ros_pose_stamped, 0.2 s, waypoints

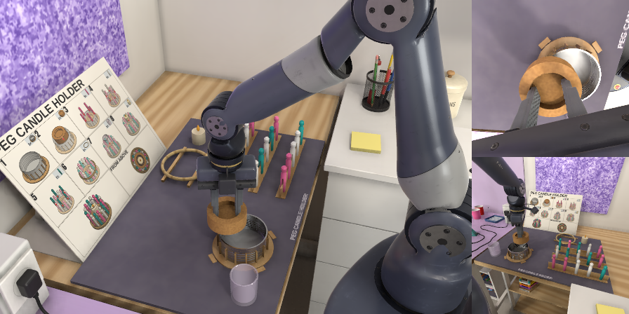R 421 142 912, 1 0 -100, -67 -74 -1, 33. Base. Camera -78 623 1567, 56 -57 -60, -72 -70 -1
pose: {position: {x: 0.4213, y: 0.1420, z: 0.9121}, orientation: {x: -0.932, y: 0.361, z: -0.004, w: 0.003}}
gripper: {position: 0.0333}
base: {forward: 0.0000, left: 0.0000, turn_left: 0.000}

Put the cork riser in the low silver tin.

pose: {position: {x: 0.3944, y: 0.1273, z: 0.9078}, orientation: {x: -0.924, y: 0.382, z: -0.004, w: 0.003}}
gripper: {position: 0.0421}
base: {forward: 0.0002, left: 0.0000, turn_left: 0.000}
